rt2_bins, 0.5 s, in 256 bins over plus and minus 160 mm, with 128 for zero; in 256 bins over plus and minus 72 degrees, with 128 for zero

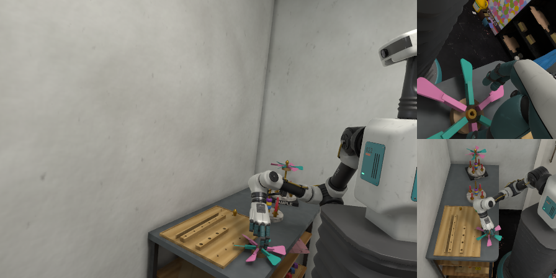R 293 -235 63, 0 0 -100, -2 100 0, 73, tips 14 3 125, 24 90 125, 6 91 125, -10 40 66, -22 39 60. Base. Camera 477 676 545, 6 -99 -12, -99 -7 9

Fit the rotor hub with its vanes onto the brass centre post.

0 128 125 127 128 128 130 59 128 128 128 128 128 128 128 128 128 128 128 128 128 128 128 128 128 128
